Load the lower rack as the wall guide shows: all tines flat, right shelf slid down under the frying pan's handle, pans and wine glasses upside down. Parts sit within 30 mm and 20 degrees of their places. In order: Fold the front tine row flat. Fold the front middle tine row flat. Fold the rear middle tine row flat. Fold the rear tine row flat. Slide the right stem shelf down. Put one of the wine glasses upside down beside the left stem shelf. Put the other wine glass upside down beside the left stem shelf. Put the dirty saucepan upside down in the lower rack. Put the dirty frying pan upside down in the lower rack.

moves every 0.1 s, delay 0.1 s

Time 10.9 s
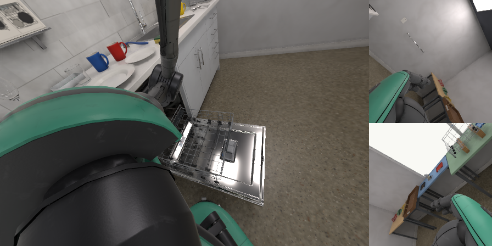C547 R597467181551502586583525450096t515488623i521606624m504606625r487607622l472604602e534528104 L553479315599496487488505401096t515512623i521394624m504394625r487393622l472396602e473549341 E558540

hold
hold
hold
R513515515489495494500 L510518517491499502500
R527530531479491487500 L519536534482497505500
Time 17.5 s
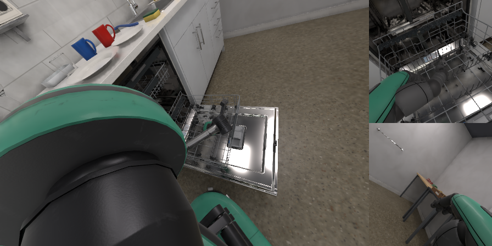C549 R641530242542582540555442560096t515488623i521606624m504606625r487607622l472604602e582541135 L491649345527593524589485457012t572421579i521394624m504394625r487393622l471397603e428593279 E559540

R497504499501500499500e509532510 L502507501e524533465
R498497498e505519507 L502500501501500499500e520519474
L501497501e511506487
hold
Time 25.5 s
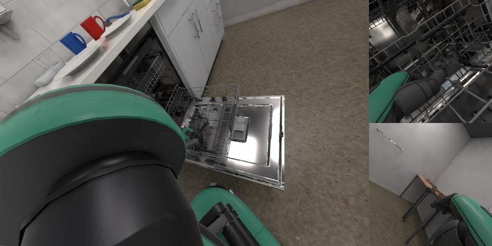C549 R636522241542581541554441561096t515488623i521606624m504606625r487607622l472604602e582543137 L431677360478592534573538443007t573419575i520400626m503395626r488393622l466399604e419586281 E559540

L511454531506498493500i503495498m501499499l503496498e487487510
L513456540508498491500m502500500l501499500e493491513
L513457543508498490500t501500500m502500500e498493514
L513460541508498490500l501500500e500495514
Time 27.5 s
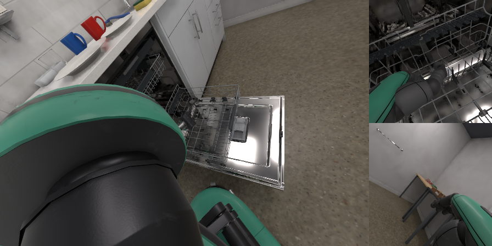C549 R636522241542581541554441561096t515488623i521606624m504606625r487607622l472604602e582543137 L446659361525593527590488458007t573419576i520399626m504394625r488393622l471396602e409580273 E559540

L490522500
L485509504
L482502507
L482501507e494494505
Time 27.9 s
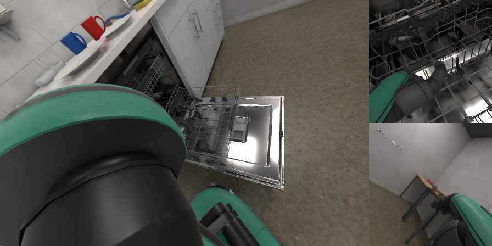C549 R636522241542581541554441561096t515488623i521606624m504606625r487607622l472604602e582543137 L443668360528593525590484459007t574419576i520399626m504394626r488393622l471396602e411582273 E559540

L482505507m500495499e495495506
L484509507500500501500t499500500m500494499
L487514507502499504500m500496499
L491518506503497507500t499500500m500501500
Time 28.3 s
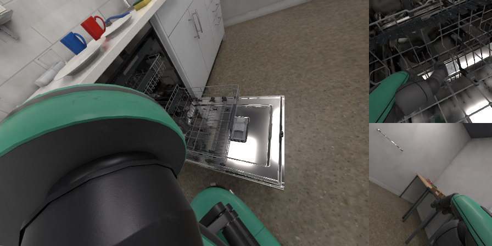C549 R636522241542581541554441561096t515488623i521606624m504606625r487607622l472604602e582543137 L436670363527593525590485459008t574419576i520399626m504392625r488393622l471396602e409580275 E559540

L495523506504496510500t499500499
L498523505505495512500t499500500m500503501
L497517498504496510500t501500500
L495508490502497507500m500501500
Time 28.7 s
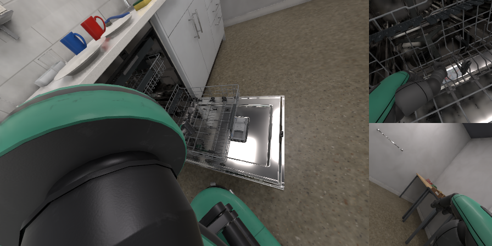C549 R636522241542581541554441561096t515488623i521606624m504606625r487607622l472604602e582543137 L432678366514594531593498463008t572419575i520399626m504393625r488393622l471396602e417586277 E559540

L495488491
L496472494500500502500m496499499e482489492
L499465501501502506500m499499500e483488498
L499471502501504512500
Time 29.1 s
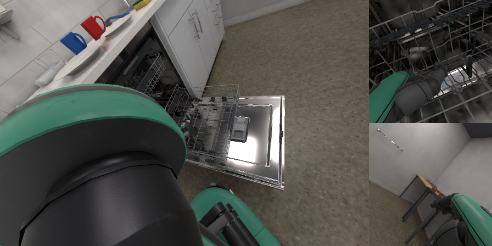C549 R636522241542581541554441561096t515488623i521606624m504606625r487607622l472604602e582543137 L431675363507594534594505465008t573419575i520399626m504394625r488393622l471396602e416586275 E559540

L498480502500507518500m501500500
L497487501500509523500
L497491501500510526500
L497492500501510525500t499500500
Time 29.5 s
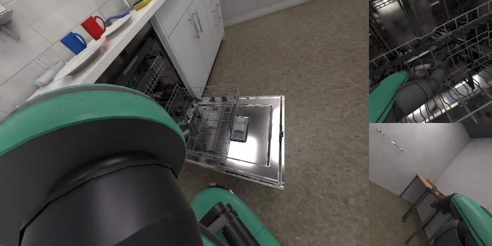C549 R636522241542581541554441561096t515488623i521606624m504606625r487607622l472604602e582543137 L429666364489593534587526457008t574419575i520398626m504393625r488393622l471396602e414584277 E559540

L498495500501507516500
Lt499500500
L500500500500500501500t499500500
hold
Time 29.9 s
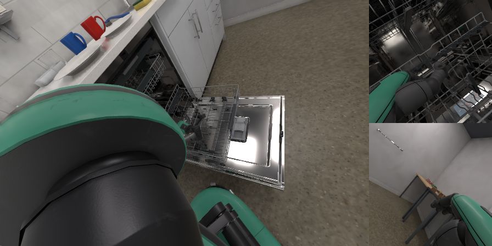C549 R636522241542581541554441561096t515488623i521606624m504606625r487607622l472604602e582543137 L427664364470588537573546450008t573419575i520398625m504394625r488393622l471396602e415584279 E559540

Lt501500500
hold
hold
L484505505502499509500t501500500
L470511510504499516500
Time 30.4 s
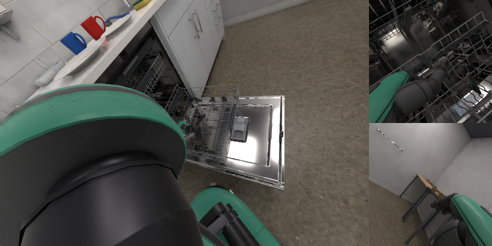C549 R636522241542581541554441561096t515488623i521606624m504606625r487607622l472604602e582543137 L427664364469588537573547450008t573419575i520398625m504394625r488393622l471396602e416584279 E559540

L467515512504499514500
L473516510
L477517508
L480518507t499500500
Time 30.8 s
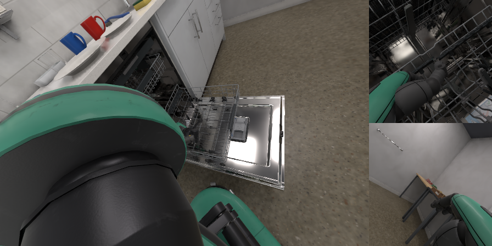C549 R636522241542581541554441561096t515488623i521606624m504606625r487607622l472604602e582543137 L414670369456580540565560453008t574419575i520398625m504394625r488393622l471396602e421587284 E559540

L487520505
L495523502t499500500
L505522498t499500500i501495498
L514519495t499500500i503495498
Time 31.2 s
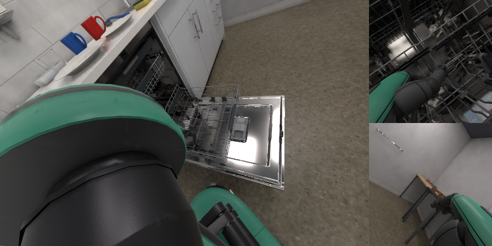C549 R636522241542581541554441561096t515488623i521606624m504606625r487607622l472604602e582543137 L409678370455580540565560454010t573419575i519395624m504394625r488393622l471396602e428590288 E559540

L522511494i506494498
L528507492499501499500t501500500i508494498r499502500l500502502
L530507491497502496500r498505502l498504503
L528508492496503492500i508501500r498506502l498504503
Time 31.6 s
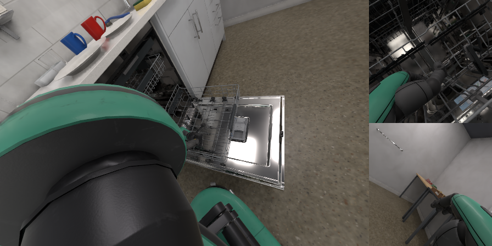C549 R636522241542581541554441561096t515488623i521606624m504606625r487607622l472604602e582543137 L417683367456580540566559454012t573419575i519389622m504394625r488393621l471397603e434593288 E559540

L525509493494505486500t501500500i508507503r499502501e483495492
L519510491492506482500i501508503r501499500l499498499
L509503487494505486500i496504502r502496499l501495498
L502493484i495500500l502495497
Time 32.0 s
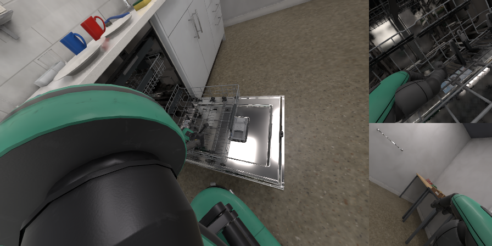C549 R636522241542581541554441561096t515488623i521606624m504606625r487607622l472604602e582543137 L427687363475590535573541445010t574419576i526396625m504393625r487395622l469400604e429591284 E559540

L501477488m500502501r500499499
L506462496t499500500
L510454499
L513454497t499500500m500499500
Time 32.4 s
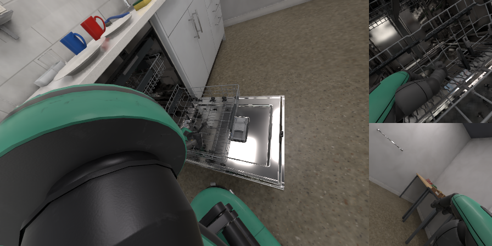C549 R636522241542581541554441561096t515488623i521606624m504606625r487607622l472604602e582543137 L429676359478591534573539444009t573419575i521395625m504394626r487393621l471398603e419587279 E559540

L518456493t499500500e482487493
L521460490t498500500e487490495
L515474492t499500500
Lt501500500l501498499
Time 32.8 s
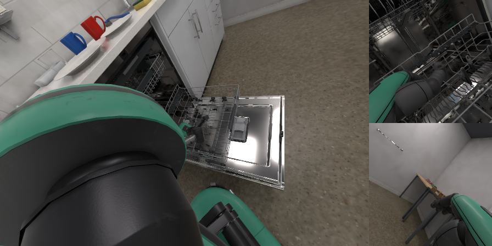C549 R636522241542581541554441561096t515488623i521606624m504606625r487607622l472604602e582543137 L436659356478591534573539444009t572419575i521395625m504393626r487393621l471398603e411582276 E559540

L501499500l501498499
Ll501498499
L500499503501500499500t501500500
L497494521503499497500
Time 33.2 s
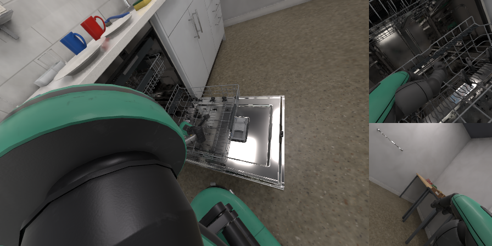C549 R636522241542581541554441561096t515488623i521606624m504606625r487607622l472604602e582543137 L437658356478591534573539444009t573419575i521395625m504393626r487393621l471396602e411581275 E559540

L493488542505499494500
L492484554506499493500e502497523
L492483555506499492500e503496525
L492483555506499492500e506497525
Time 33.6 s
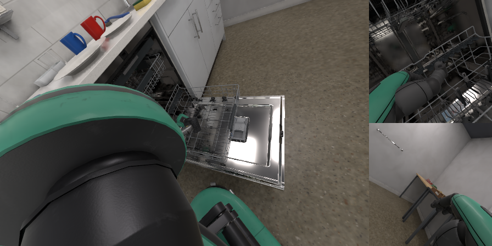C549 R636522241542581541554441561096t515488623i521606624m504606625r487607622l472604602e582543137 L435654373485590540577536448010t574419576i521395625m504393626r487393621l471396602e412581280 E559540

L492484555506498493500t499500500e509498525
L492489555505499494500e514499529
L492494556503499496500t499500500e519499532
L492500557502500498500t499500500e526499537
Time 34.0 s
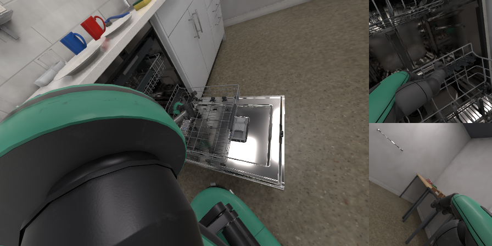C549 R636522241542581541554441561096t515488623i521606624m504606625r487607622l472604602e582543137 L432649395493588546581532451010t573419575i521395625m504393626r487393621l471396602e415580291 E559540

L492506554
L493512542t501500500
L494517528
L496522514
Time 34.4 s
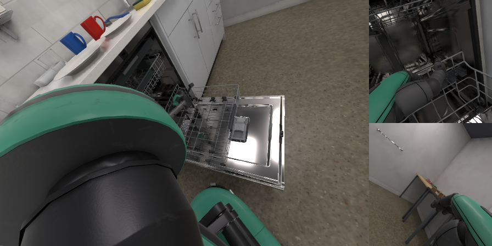C549 R636522241542581541554441561096t515488623i521606624m504606625r487607622l472604602e582543137 L429652415494588547582532452010t573419576i521395625m504393626r487393621l471396602e428580306 E559540

L499525505
L500527500m500501500
L500526499m499504500r500500501
L503510500m499506500r501501501
